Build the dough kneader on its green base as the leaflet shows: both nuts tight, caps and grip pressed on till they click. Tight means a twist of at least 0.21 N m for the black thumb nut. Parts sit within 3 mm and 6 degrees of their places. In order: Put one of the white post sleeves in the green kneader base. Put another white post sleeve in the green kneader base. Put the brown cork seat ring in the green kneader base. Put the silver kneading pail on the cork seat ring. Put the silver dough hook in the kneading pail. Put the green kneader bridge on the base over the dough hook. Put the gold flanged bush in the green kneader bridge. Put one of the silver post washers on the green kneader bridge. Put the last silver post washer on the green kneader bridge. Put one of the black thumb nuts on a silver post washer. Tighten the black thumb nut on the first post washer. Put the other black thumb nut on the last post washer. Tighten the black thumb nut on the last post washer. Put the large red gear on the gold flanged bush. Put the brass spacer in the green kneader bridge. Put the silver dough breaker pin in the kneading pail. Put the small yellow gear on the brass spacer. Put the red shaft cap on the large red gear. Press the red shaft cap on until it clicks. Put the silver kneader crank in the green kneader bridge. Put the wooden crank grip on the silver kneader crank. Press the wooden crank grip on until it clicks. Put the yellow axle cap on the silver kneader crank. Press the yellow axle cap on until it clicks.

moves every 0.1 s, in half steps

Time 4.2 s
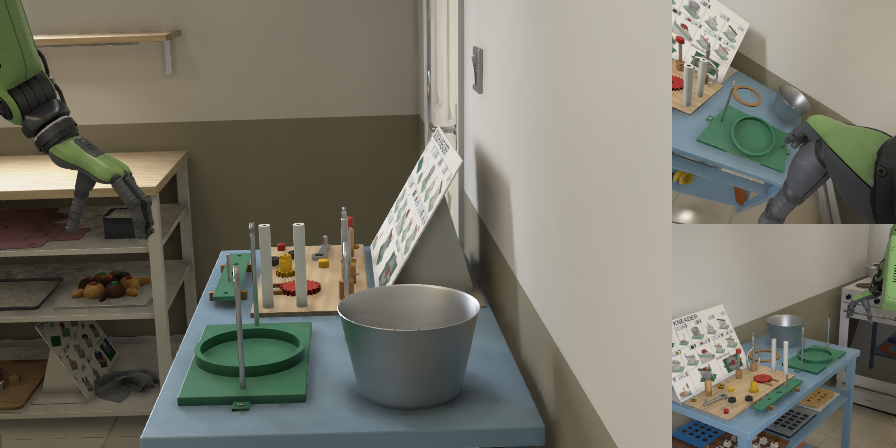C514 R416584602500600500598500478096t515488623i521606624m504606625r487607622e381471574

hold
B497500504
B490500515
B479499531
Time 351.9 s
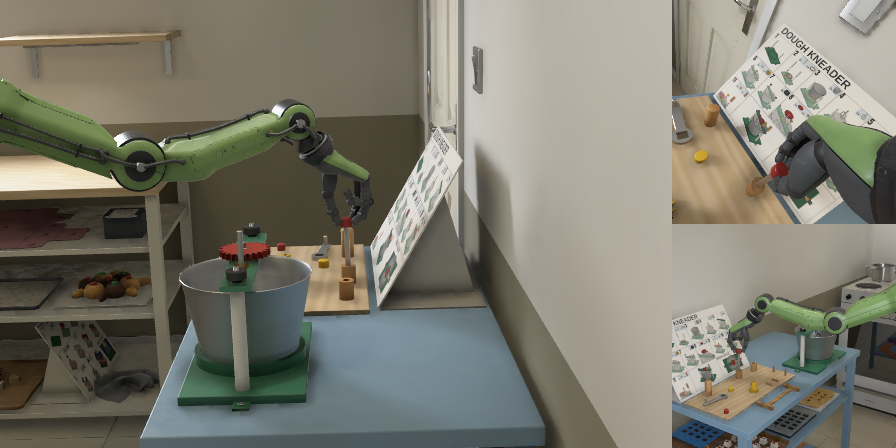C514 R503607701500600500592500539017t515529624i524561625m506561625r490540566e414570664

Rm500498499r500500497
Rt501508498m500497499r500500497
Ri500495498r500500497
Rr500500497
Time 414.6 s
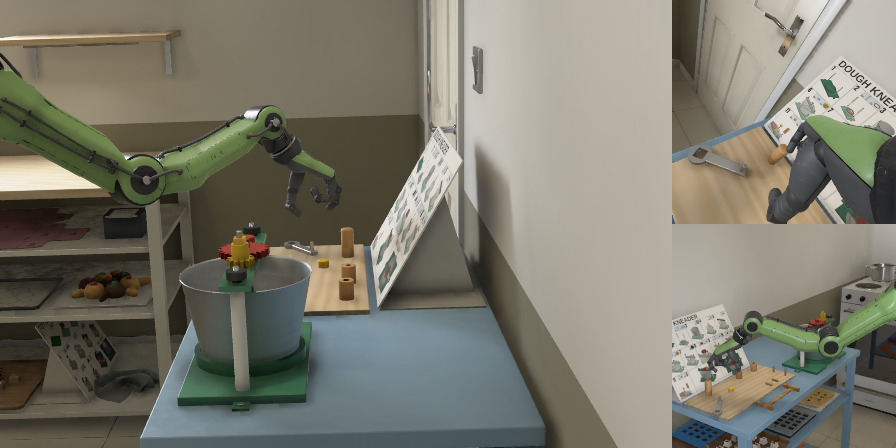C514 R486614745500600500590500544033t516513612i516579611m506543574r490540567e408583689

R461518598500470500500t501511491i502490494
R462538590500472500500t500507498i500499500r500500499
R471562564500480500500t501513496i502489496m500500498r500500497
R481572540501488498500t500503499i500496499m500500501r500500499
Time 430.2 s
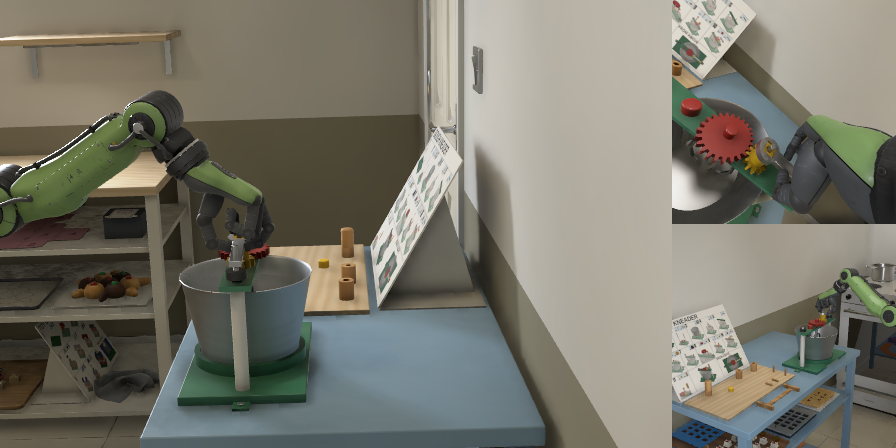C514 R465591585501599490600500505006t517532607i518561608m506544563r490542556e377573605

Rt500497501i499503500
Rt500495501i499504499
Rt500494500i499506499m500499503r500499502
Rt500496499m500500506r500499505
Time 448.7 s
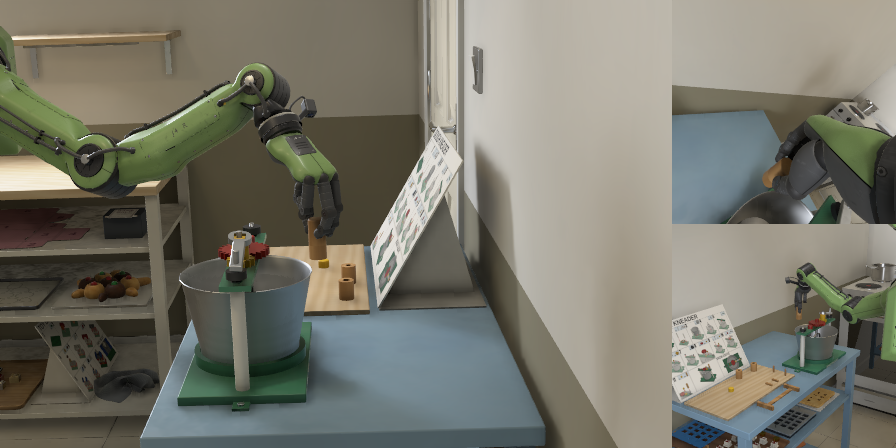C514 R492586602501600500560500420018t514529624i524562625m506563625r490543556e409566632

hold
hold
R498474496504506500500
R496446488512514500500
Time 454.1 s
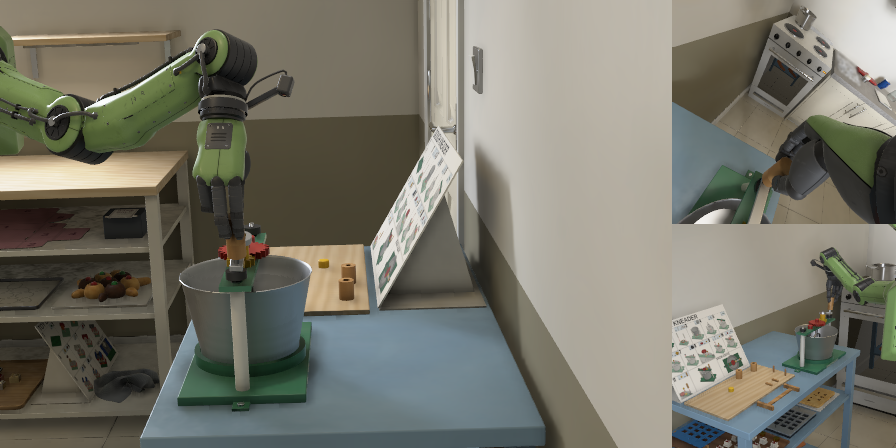C514 R465577572500597523491523403018t515529624i524562625m507563625r490543556e405550617

R496510502502508501500
R496512502502508501500
hold
R499502502500502500500
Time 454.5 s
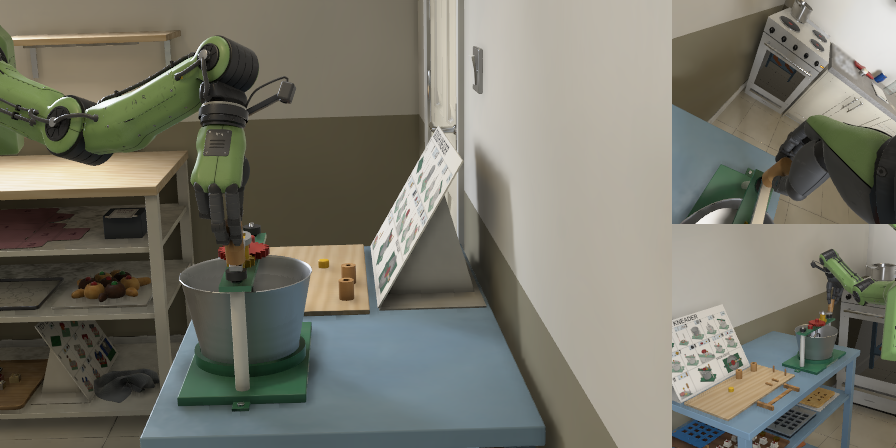C514 R465579572500597524487523404018t515529624i523562625m507563625r490543556e405550617

hold
hold
hold
Rt501513497i499492498m499494498
Rt500505499i500497499m500498499
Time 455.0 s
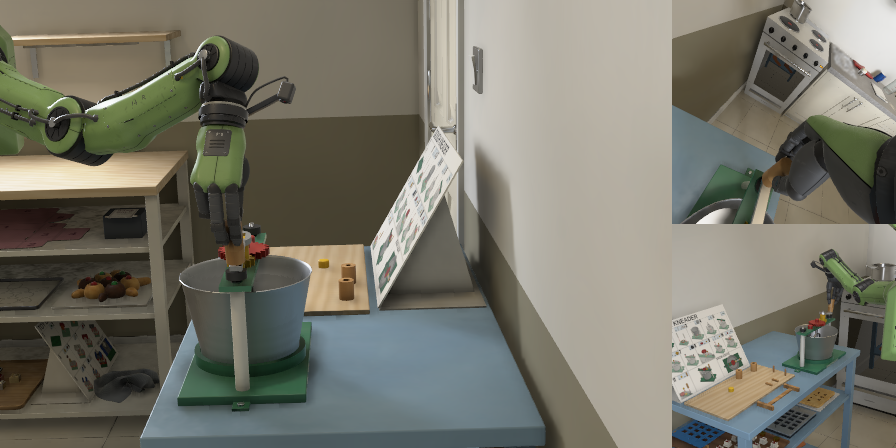C514 R465579572500597523487523404019t515529624i524562625m507563625r490543556e405550617

Rt500499500i500501500m500501500
Rt500498500i500503500m500502500
Rt500497500i499504500m500503500
Rt500496500i500504500m500504500
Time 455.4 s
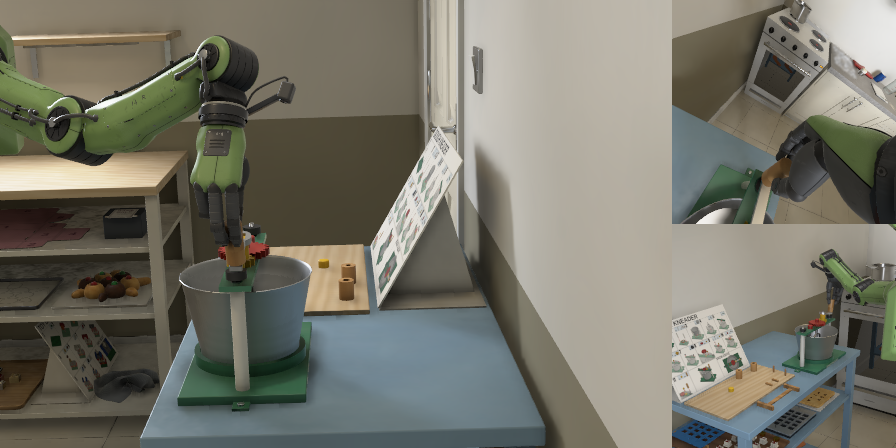C514 R465579572500597523487523404025t515526624i524566625m507566625r490543556e405550617

Rt500496500i500506500m500505500r500498504
Rr500497506
Rr500497507
Rr500499506
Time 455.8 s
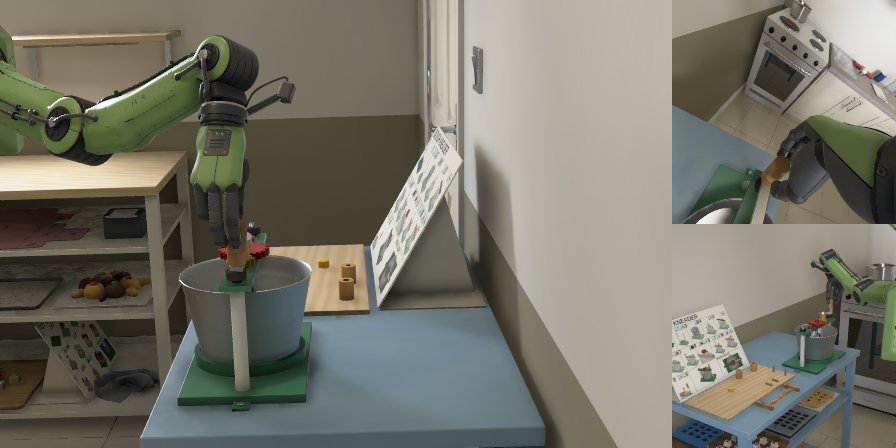C514 R465579572500597523487523404033t514523624i524571626m507570625r490540562e405550617

hold
hold
R500498500r500500501
R499486497498496499500
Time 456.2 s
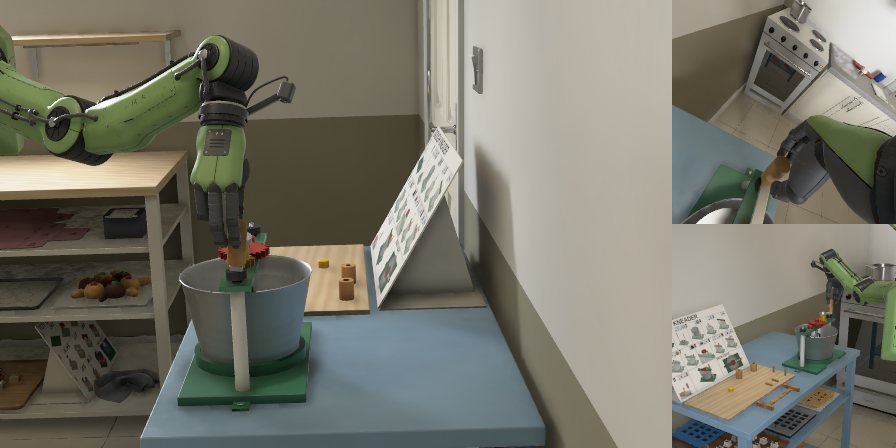C514 R465579572500597523487523404033t514523624i524571626m507570625r490540565e405550617

R499472494499492497500
R498464492499488497500
R498462492501488498500
R497464493501488498500
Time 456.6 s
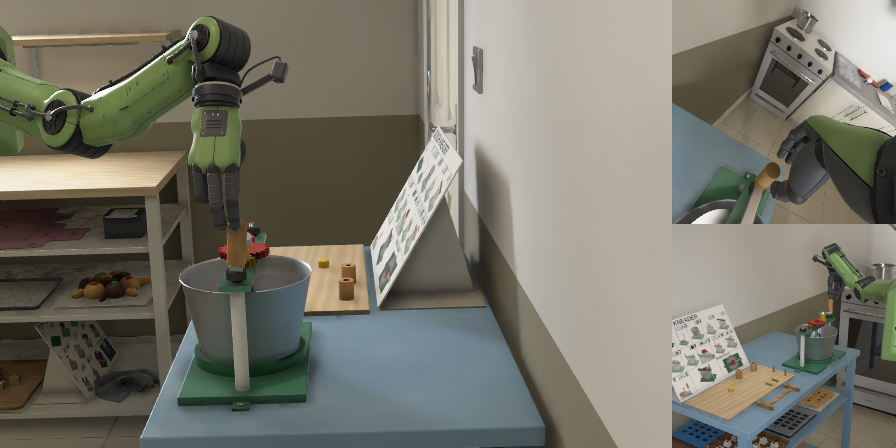C514 R464571570500597523495523403033t514523624i524571626m507570625r490540566e405548616

R499468494501490498500
R499482497
R501494498498498499500
R500500500
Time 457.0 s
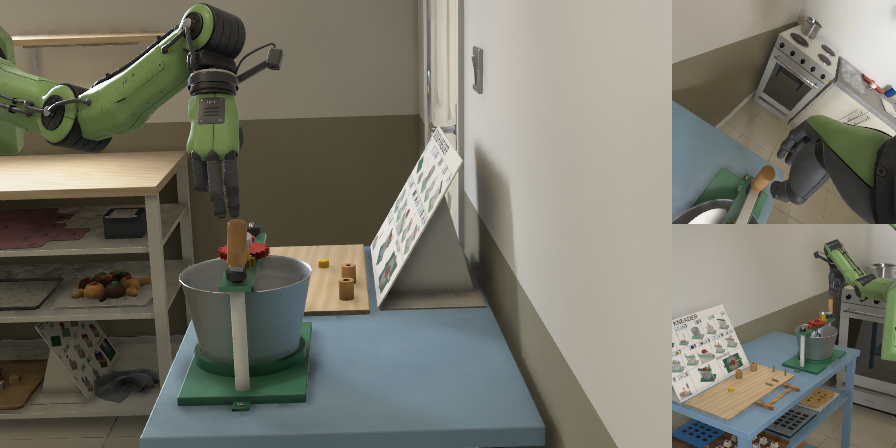C514 R464568569500597523499523403033t514523624i524571626m507570625r490540566e405546616

R500500500500500500500
hold
hold
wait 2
Rt501504500i500494500m499495500
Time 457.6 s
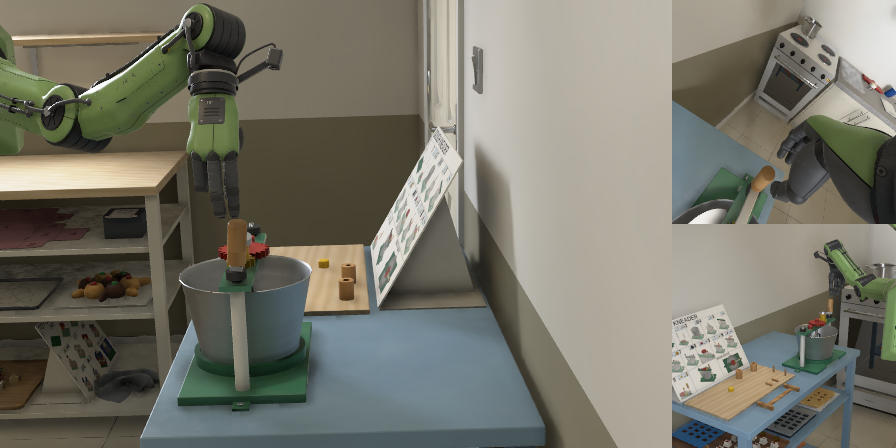C514 R464568569500597523499523403033t514523624i524571626m507570625r490540566e405545615

R499502502
R499504502497500501500i500494500m500495500
R501504503t500503500i500494500m500495500
R501504503t500503500i500494500m500495500
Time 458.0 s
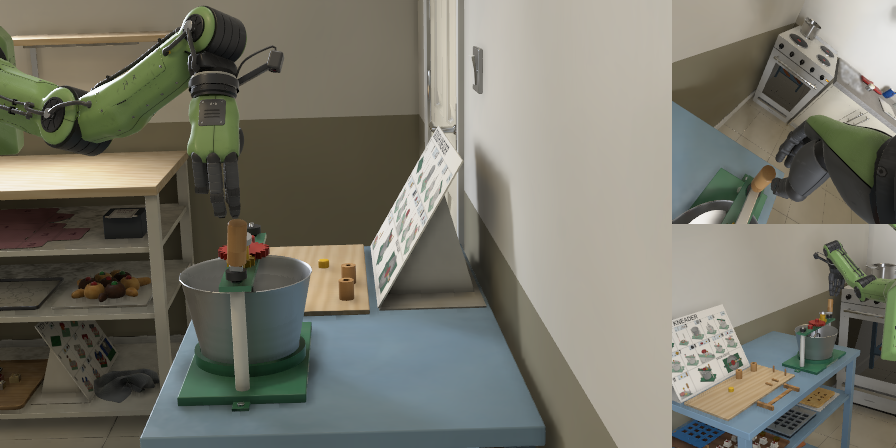C514 R464569569500598522499522402021t515527624i524563626m506563625r490540566e405546616

Rt500503500i500494500m500495500
R499502502t500503500i500494500m500495500
Rt500504500i500494500m500495500
Ri500494499m500495500
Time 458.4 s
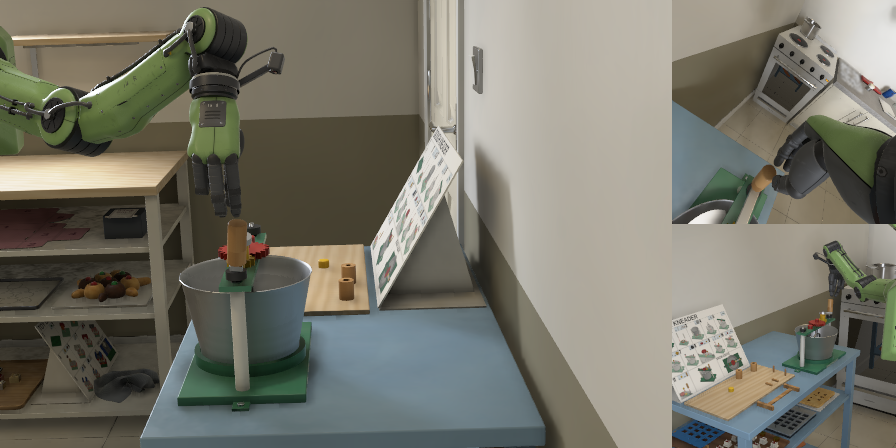C514 R464569570500598522499522402010t515531624i524555626m506557625r490540566e405547616

Rt500504500i500494499m500495500
Rt500504500i500496500m500495500
Rt500504500m500495500
Rt500504500m500497500
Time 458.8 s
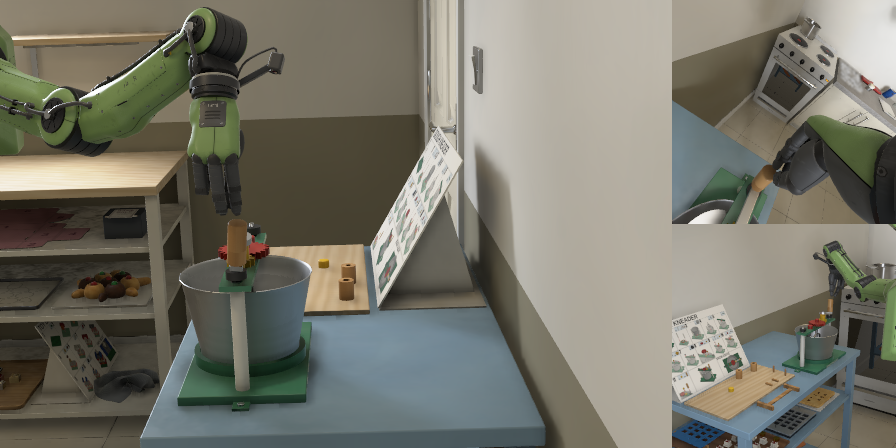C514 R464569570500598522499522402000t515536624i524551626m506551625r490540566e405547616

Rt500504501
Rt499504500
Rt499505500
Rt500505498i499498499m500498499
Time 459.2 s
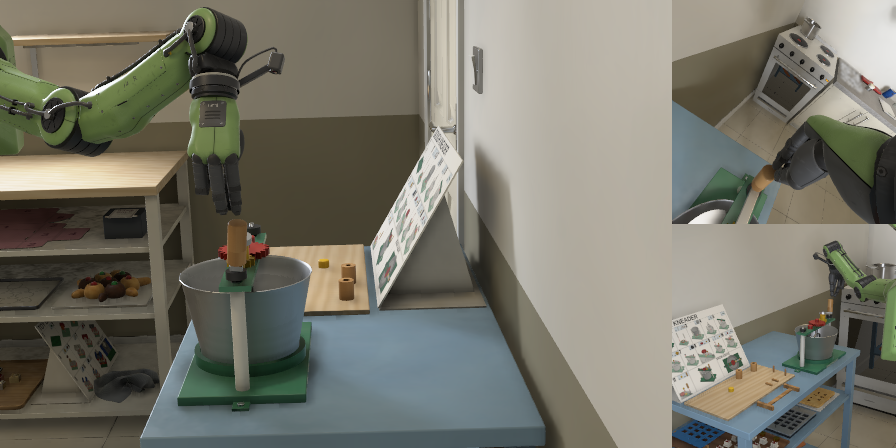C514 R464569570500598522499522402000t515540625i524551626m506551625r490540566e405547616

Rt502520492i497490496m499490495r500501499
R503504502t505537478i494481490m498482488r500500497
R507508504t505533482i495483492m498484490r500500497
R510510504500498500500t503523488i496488494m499489493r500500497
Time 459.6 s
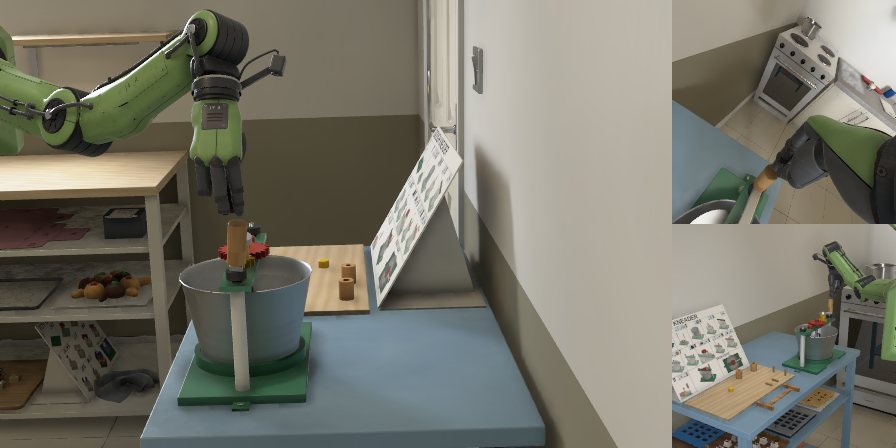C514 R465570570500598522499522402000t515546622i524549625m506548624r490540563e405547616

R510510504t502513494i498493497m499494497r500500497
R507510504500498500500t501504497i500497498m499499499r500500497
R505510503500500500500t500498500i502500500m500502501r500500497
R501508503500502500500t500498500r500501497
